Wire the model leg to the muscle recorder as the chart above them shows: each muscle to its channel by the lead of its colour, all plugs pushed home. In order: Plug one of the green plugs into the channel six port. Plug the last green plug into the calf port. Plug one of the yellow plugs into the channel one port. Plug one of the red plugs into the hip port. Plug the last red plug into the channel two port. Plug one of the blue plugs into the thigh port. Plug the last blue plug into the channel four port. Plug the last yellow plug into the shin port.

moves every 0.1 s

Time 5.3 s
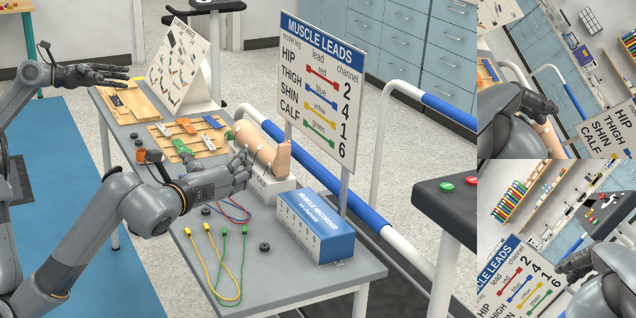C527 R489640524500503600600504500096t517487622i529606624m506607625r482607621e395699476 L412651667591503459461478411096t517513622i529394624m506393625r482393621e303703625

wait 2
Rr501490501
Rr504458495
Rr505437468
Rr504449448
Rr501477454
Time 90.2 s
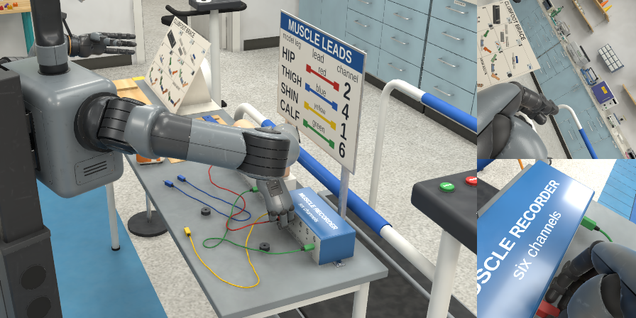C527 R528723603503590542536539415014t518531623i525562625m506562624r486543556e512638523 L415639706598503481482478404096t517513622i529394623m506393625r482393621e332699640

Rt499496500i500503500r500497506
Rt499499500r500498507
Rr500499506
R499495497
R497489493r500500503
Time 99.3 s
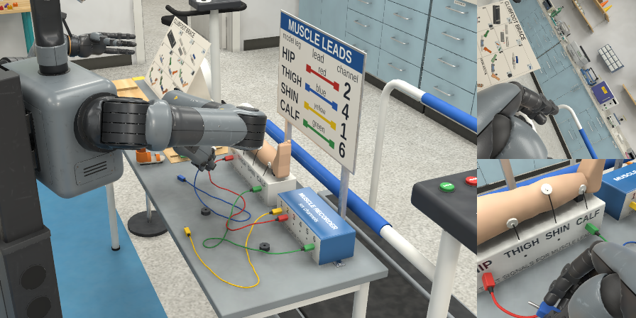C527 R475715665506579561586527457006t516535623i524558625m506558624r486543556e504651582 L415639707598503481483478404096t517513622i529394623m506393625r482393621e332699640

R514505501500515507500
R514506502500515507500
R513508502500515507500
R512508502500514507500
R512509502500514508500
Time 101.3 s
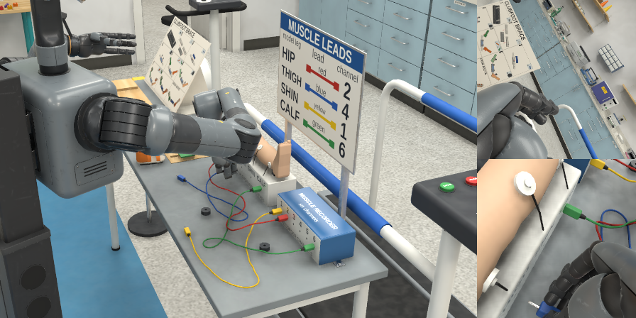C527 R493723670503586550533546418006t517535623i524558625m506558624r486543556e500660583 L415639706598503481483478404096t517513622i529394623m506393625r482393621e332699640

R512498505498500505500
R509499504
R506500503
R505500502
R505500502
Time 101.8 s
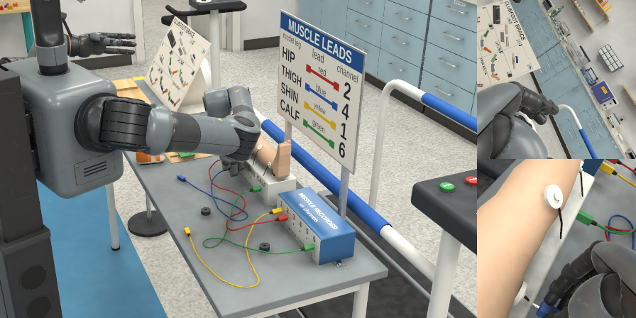C527 R496722672500587549532546417006t517535623i524558625m506558624r486543556e499659585 L415639706598503481482478404096t517513622i529394623m506393625r482393621e332699640

R504500501
hold
hold
R505500502
R508500503
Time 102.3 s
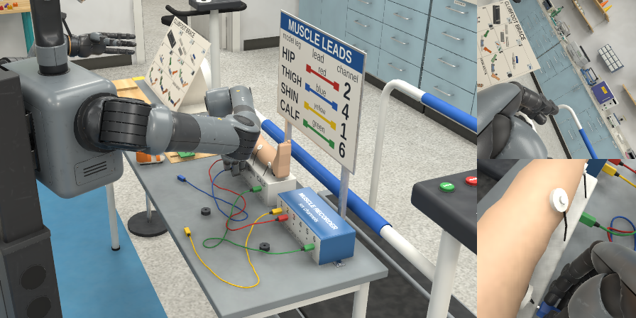C527 R498722673500587549532546417006t517535623i524558625m506558624r486543556e499659585 L415639706598503481483478404096t517513622i529394623m506393625r482393621e332699640

R509500503
R510500504
R511501504
R510501504
hold
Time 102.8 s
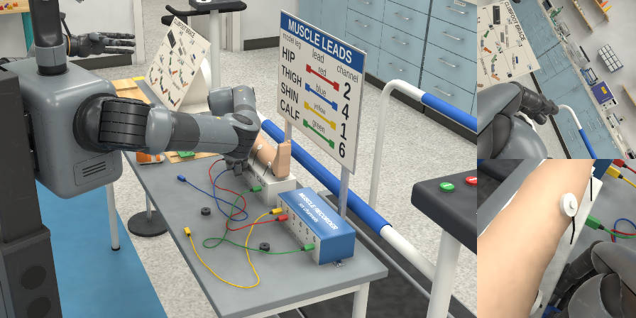C527 R499722673500587549532546417006t516535623i524558625m506558624r486543556e499658586 L414639706598503481482478404096t517513622i529394623m506393625r482393621e332699640

R508500503t507540478i498478490m500481490
R505500502
R502500501
R500500500
R499500499
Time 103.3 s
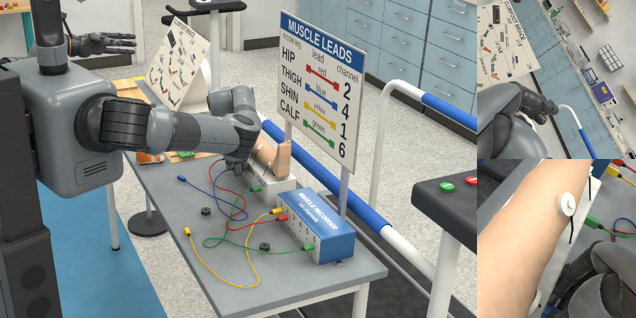C527 R499722673501587549532546417006t515535623i524558625m506558624r486543556e499658586 L415639706598503481482478404096t517513622i529394623m506393625r482393621e332699640

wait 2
Rt505531486i499483493m500485493
Rt501511497i500494498m500495498
Rt500499500i500501500m500501500
Rt500499500i500501500
Rt500499500i500502500m500502500
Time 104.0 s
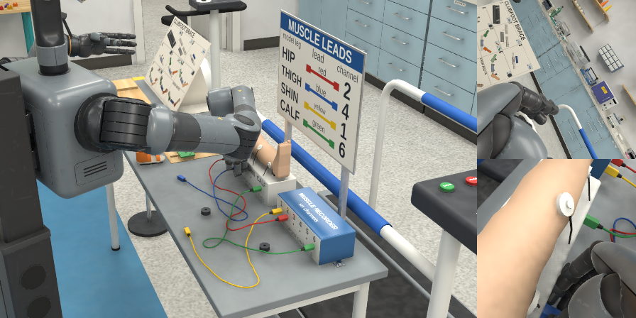C527 R499722673501587549532546417011t516532624i525560625m506560625r486543556e499658585 L415639706598503481482478404096t517513622i529394623m506393625r482393621e332699640

Rt500499500i500502500m500502500
Rt500495499i501506499m500505499r500499502
Rt500494499m500505499r500499505
Rt501496500m500503500r500499505
Rt501499500i500501500r500499505
R499499499r500499505
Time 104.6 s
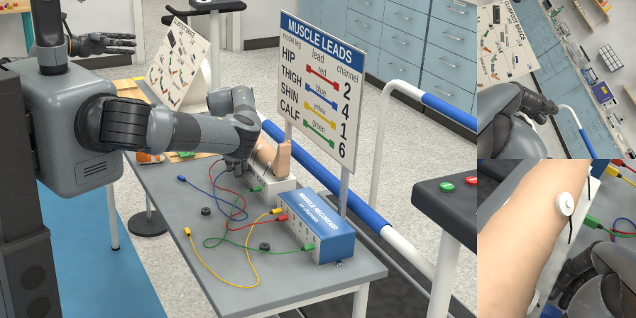C527 R499723673501587549532546417022t516527623i525566624m506565624r487542562e499658585 L415639706598503481482478404096t517513622i529394623m506393625r482393621e332699640

R498494495t500501500r500499504
R497489492r500499503e505501492
R496489492500496498500
R496491493500492495500
R495491494501489492500r500500501
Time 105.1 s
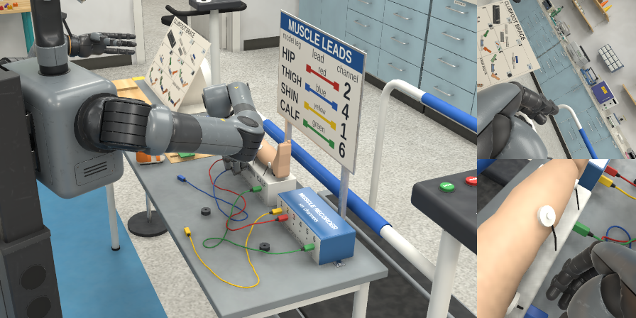C527 R497718670501587549539545420021t517528623i525565624m506565625r487540566e502658582 L415639706598503481482478404096t517513622i529394623m506393625r482393621e332699640

R493491494501487491500t500499500i500501500m500501500
R490492494501486491500
R488492495502486492500t500498500i500502500m500502500
R487494496502486492500m500502500
R487496497501486492500t500498500i500503500m500503500
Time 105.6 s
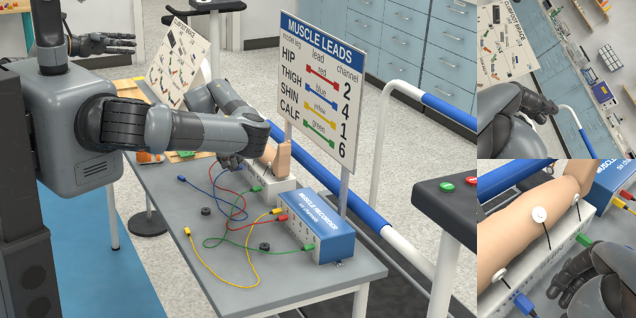C527 R492714667502585553563540433024t516527623i525567624m506567625r487540567e505654578 L415639706598503481482478404096t517513622i529394623m506393625r482393621e332699640

R487496498501485492500m500502500
R486497499501485493500t500498500
R486498499501485493500m500501500
R486499499501485493500
R486499500501484494500
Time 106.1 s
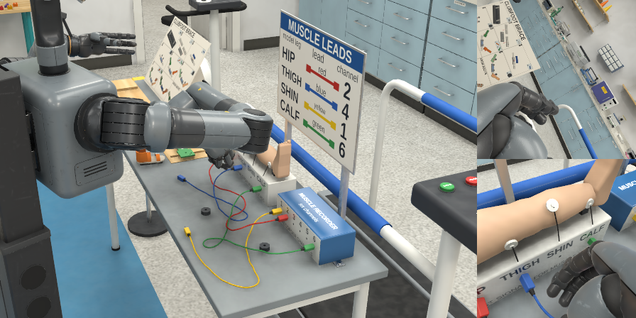C527 R484712666499584555586529458029t516524623i526569624m506570625r487540567e507650577 L415639706598503481482478404096t517513622i529394623m506393625r482393621e332699640

R486499501500484495500
R486500501500484495500
R486501501500484494500
R487502501499484494500
R487502502498484495500
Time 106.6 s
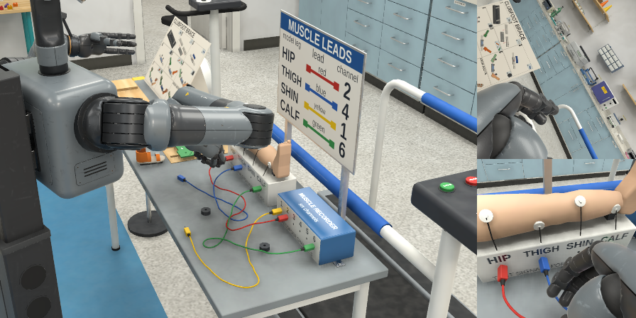C527 R476713666491584553597519487029t516524623i526569624m506570625r487540567e508647577 L415639706598503481482478404096t517513622i529394623m506393625r482393621e332699640

R486502502498484495500
R486503502498483495500e500497501
R487503502497483495500e500498501
R488504502497483495500
R487505503496484494500
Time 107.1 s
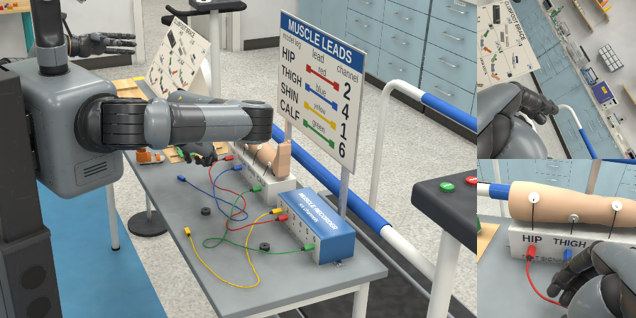C527 R468715667484588545598509518029t516524623i526569624m506570625r487540567e508645578 L415639706598503481482478404096t517513622i529394623m506393625r482393621e332699640

R487505504496484494500
R487506504495483494500
R488507503495483494500
R490508502495484493500
R491510502495484493500
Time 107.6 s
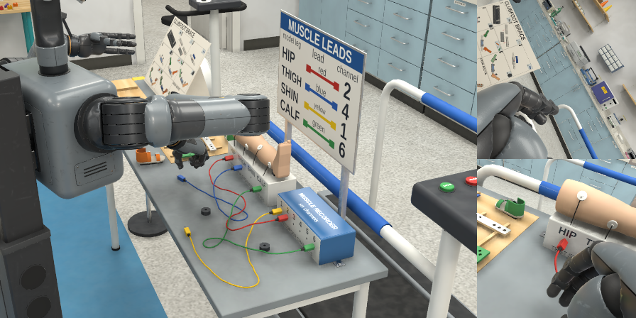C527 R462719669484594531588499547029t516524623i526569624m506570625r487540567e506642583 L415639706598503481483478404096t517513622i529394623m506393625r482393621e332699640

R493510503495484492500
R495508502495484492500
R497506501496487493500
R499505500497490495500
R500502500499494497500
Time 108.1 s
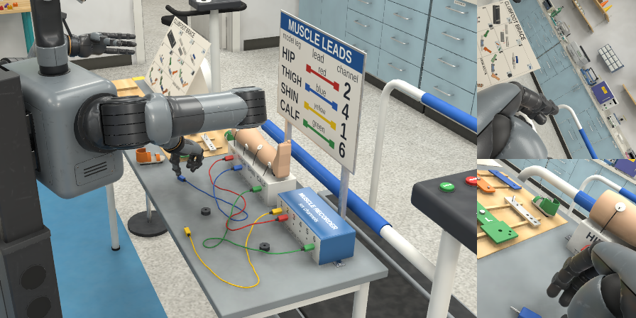C527 R459723669490597521574493567029t516524623i526569624m506570625r487540567e504640586 L415639706598503481483478404096t517513622i529394623m506393625r482393621e332699640

hold
R500500500500500500500
hold
R499501500
R498506503500501500500
R496512505500502500500
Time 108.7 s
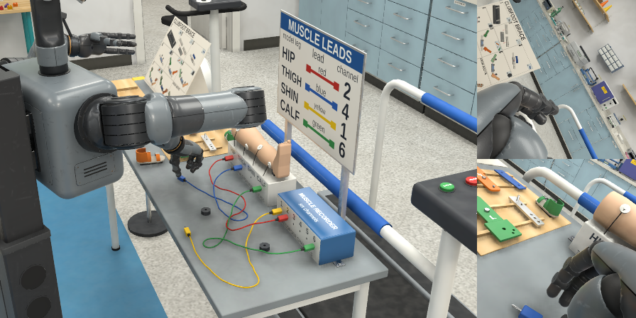C527 R459724670491598520571493570029t516524623i526569624m506570625r487540567e503640587 L415639706598503481482478404096t517513622i529394623m506393625r482393621e332699640

R495514506500503500500
R495513506500503500500
R497510504
R499507501500501500500
R499505500
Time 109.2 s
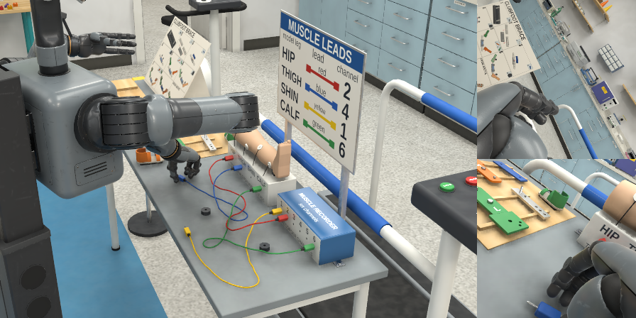C527 R457731672492598520574493567029t516524623i526569624m506570625r487540567e500645590 L415639706598503481483478404096t517513622i529394623m506393625r482393621e332699640

hold
R500503500
Rt501499501
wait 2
R500502500
R500501500t501502500i500498500m500497500
Rt501505500i500496500m500495500
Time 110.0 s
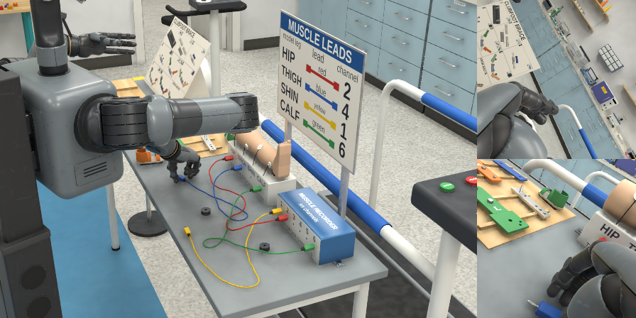C527 R457730672492598519574493567027t516525624i526569624m506569625r487540567e500645590 L415639706598503481482478404096t517513622i529394623m506393625r482393621e332699640

Rm500495500
Rt500505500i500496500m500495500
Rt500504500i500496500m500495500
Rt500505500i500496500m500495500
Rt500505500i500496500m500495500
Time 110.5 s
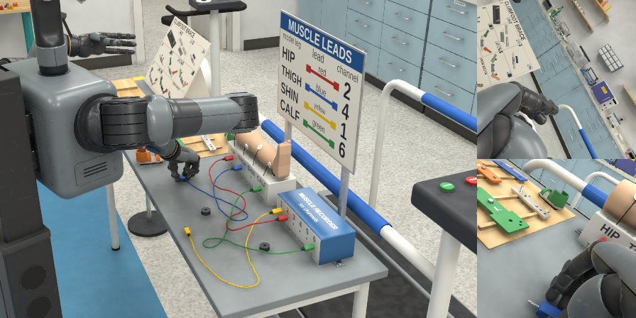C527 R457731672492598520574493567013t517532624i525563624m506561625r487540567e500645590 L415639706598503481482478404096t517513622i529394623m506393625r482393621e332699640

Rt500505500i500496500m500495500
Rt500500499i500496500m500499500
Rt501508497i500497499m500496498r500500499
Rt503524490i499490496m500489494r500500497
R500501500t505538482i499484493m500483491
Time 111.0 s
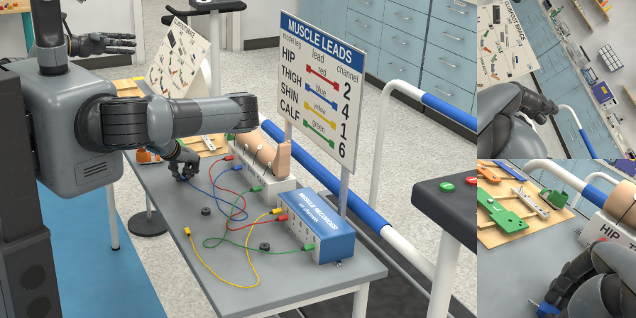C527 R457731672492598520574493567008t517535623i525560624m506559624r487540566e500645590 L415639706598503481482478404096t517513622i529394623m506393625r482393621e332699640

Rt505539479i498481492m500481490r500500497
R500499500r500500497
R500495500r500500497
R500490500t506537480i498481491r500500497
R501485498502504502500t505531485i499483493m500483491r500500497
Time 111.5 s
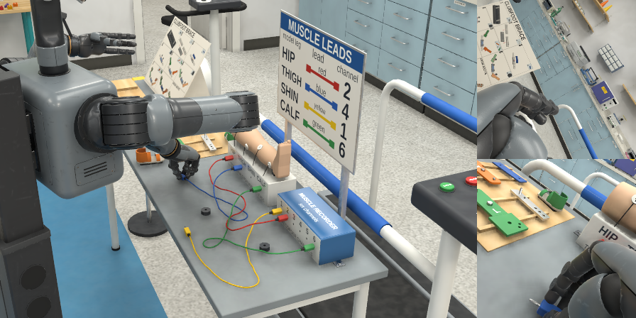C527 R457729672492598520574493567006t516537623i525560624m506559624r487540561e500644590 L415639707598503481482478404096t517513622i529394623m506393625r482393621e332699640

R503480495504509504500t504526489i499486495m500486493
R507474488506513505500r500501497
R512469480507515506500
R517472472507516506500t505531486i499484494m500484492
R519478468507516506500t505534482i499482492m500482490r500501499
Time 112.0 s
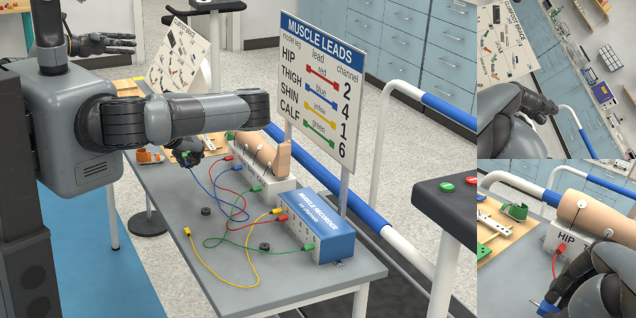C527 R462714664488594533589495546007t517536623i525560625m506559624r487541557e507639581 L415639707598503481482478404096t517513622i529394623m506393625r482393621e332699640

R520484466507516506500t506537480i498480491m500480489
R521487464506516505500r500501499
R521490463506516505500
R521492463506516504500
R522494463505517504500
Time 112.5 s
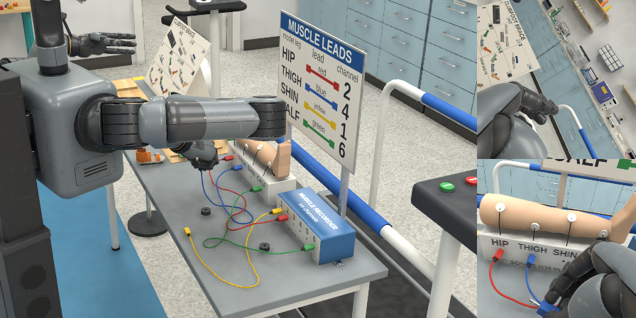C527 R473708647491588547598500520006t517536623i525560624m506559624r486543556e514637562 L415639706598503481482478404096t517513622i529394623m506393625r482393621e332699640

R522496463504517504500
R522498463504517504500
R523499464504516503500
R523500464503516503500
R522501464502516504500
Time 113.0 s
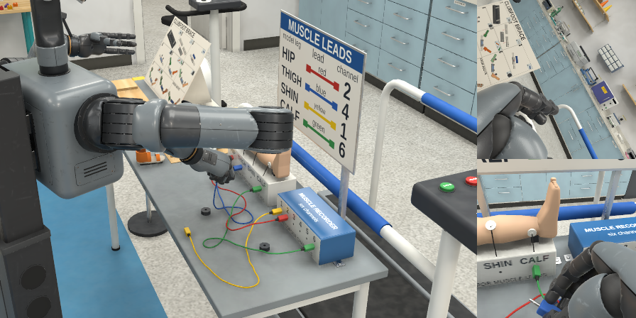C527 R486706627500583556599507489006t517536623i525560624m506559624r486543556e516634541 L415639706598503481482478404096t517513622i529394623m506393625r482393621e332699640

R522501464502516504500
R523503464501517504500
R523504465501517504500
R523505466500516504500
R524507466499516505500
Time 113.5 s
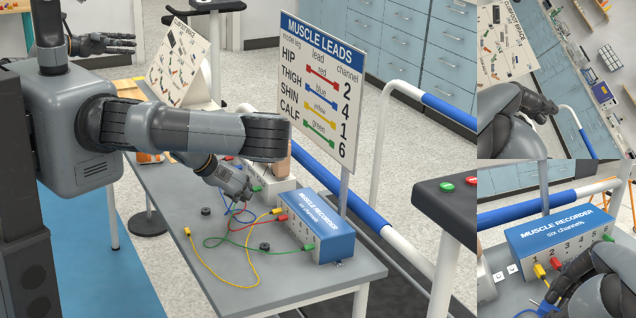C527 R499707608511582557590516459006t517536623i525560624m506559624r486543556e512629522 L415639706598503481482478404096t517513622i529394623m506393625r482393621e332699640

R524508466500515505500
R524510466500515505500
R524512468499516506500
R525515470499516507500
R525518473499515507500
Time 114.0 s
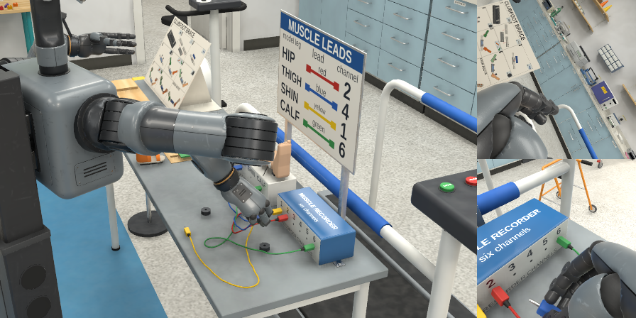C527 R515714588519584551569525432006t517536623i525560624m506559624r486543556e505624509 L415639706598503481482478404096t517513622i529394623m506393625r482393621e332699640

R521519479499514507500
R516519486499514507500
R511516494499512507500
R507513499500510506500
R504507500
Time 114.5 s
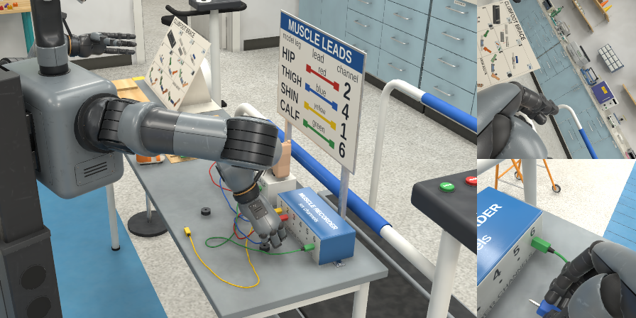C527 R523723581520587545547532418006t517536623i525560624m506559624r486543556e506626509 L415639706598503481483478404096t517513622i529394623m506393625r482393621e332699640

hold
hold
hold
R500500500
hold
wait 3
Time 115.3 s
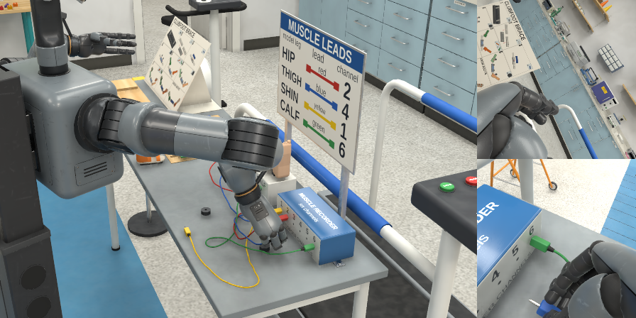C527 R523724581520587545546532418006t517536623i525560624m506559624r486543556e506626509 L415639706598503481482478404096t517513622i529394623m506393625r482393621e332699640

R505499502498501504500
R511498504498501507500
R516498506498500508500
R517498507498500508500
R515498507498500507500
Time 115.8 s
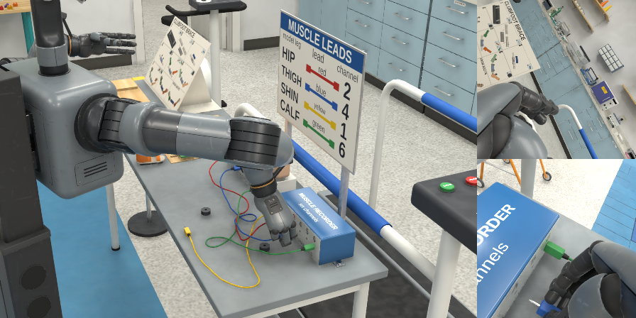C527 R529723584510590542542534416006t517536623i525560624m506559624r486543556e507627511 L415639706598503481483478404096t517513622i529394623m506393625r482393621e332699640

R512498505499500505500e503499506
R509499503e502498504
R507499503500500501500
R505500502
R505500502
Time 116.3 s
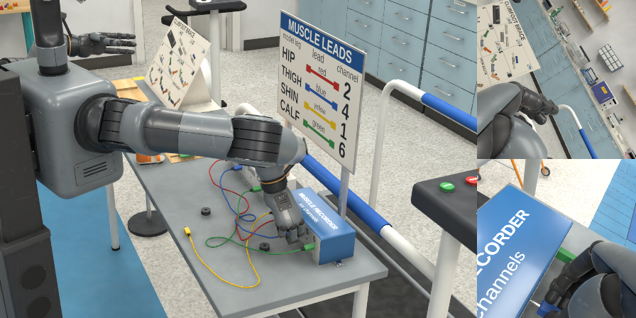C527 R533723586505591540540535415006t516536623i525560624m506559624r486543556e508627513 L415639706598503481482478404096t517513622i529394623m506393625r482393621e332699640

R505500502
hold
hold
R500500500
R494501498500500498500
R487503494501500495500
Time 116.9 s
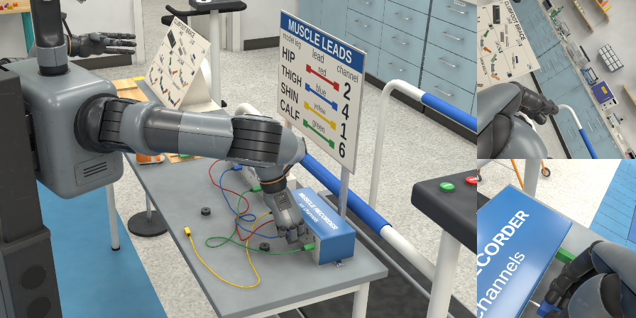C527 R533723585506591541540535415006t516536623i525560624m506559624r486543556e508627513 L415639706598503481483478404096t517513622i529394623m506393625r482393621e332699640

R482503492503500492500
R481502492505500490500
R483502493505500490500t507536481i498479490
R490502496502500494500
hold
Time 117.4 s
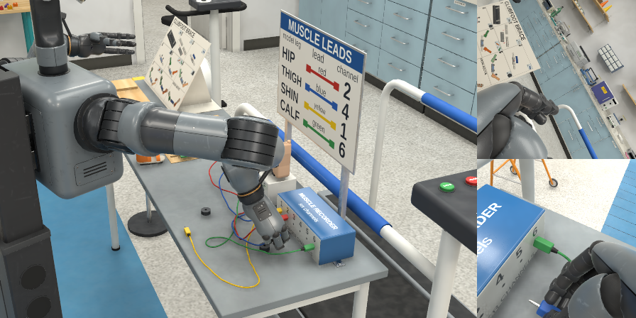C527 R525724582519586547546534418006t517536623i525559624m506558624r486543556e506626509 L415639706598503481482478404096t517513622i529394623m506393625r482393621e332699640

R500500501500500500500
R500500500
hold
R502498501499500502500
R506497503499500504500
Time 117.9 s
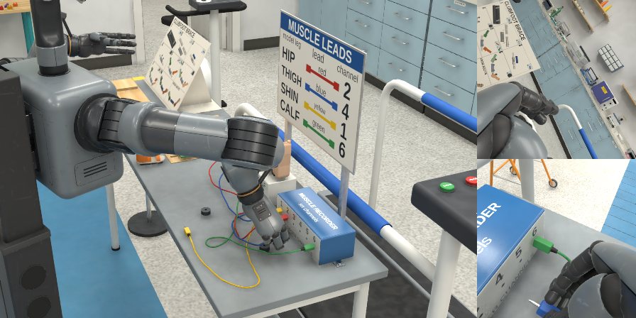C527 R525724582519587546545534418006t517536623i525559624m506558624r486543556e506626510 L415639706598503481482478404096t517513622i529394623m506393625r482393621e332699640

R511497505499500505500
R515497506499499505500
R515497506499499505500
R513497505
R509498504500500501500
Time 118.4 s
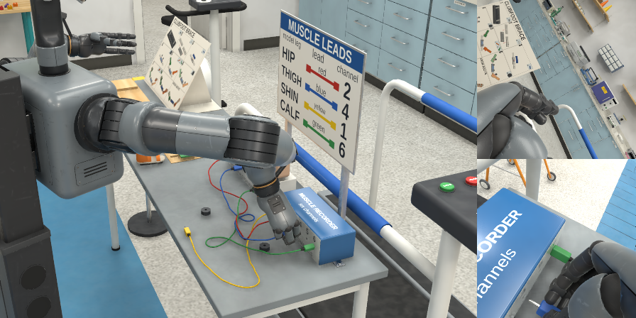C527 R532722585511589544543536417006t517536623i525559624m506558624r486543556e507626511 L415639706598503481482478404096t517513622i529394623m506393625r482393621e332699640

R506500503
R506500502
R505500502500500500500
R504499502
hold
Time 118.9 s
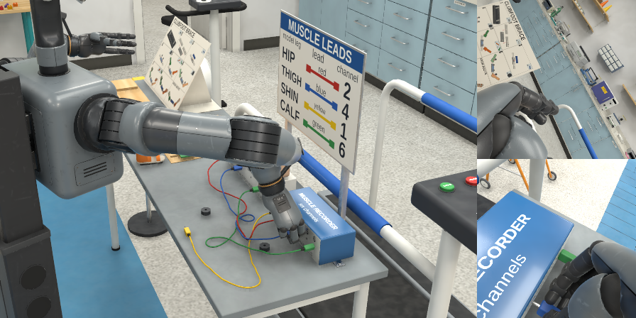C527 R534722586510589544543536417006t517536623i525560624m506558624r486543556e507626512 L415639706598503481482478404096t517513622i529394623m506393625r482393621e332699640

hold
hold
R504500502
R507500503
R508499504
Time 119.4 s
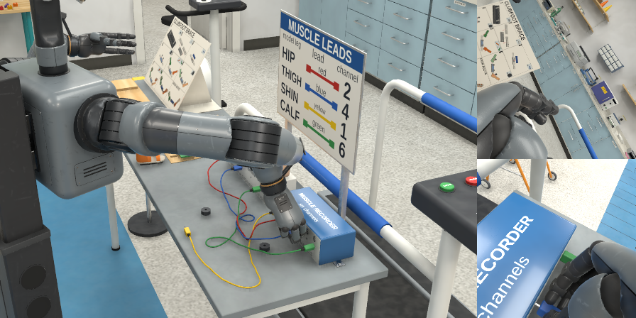C527 R535722586510589544543536417006t517536623i525559624m506558624r486543556e508627512 L415639706598503481482478404096t517513622i529394623m506393625r482393621e332699640

R510499504
R510500505
R509500504
hold
hold
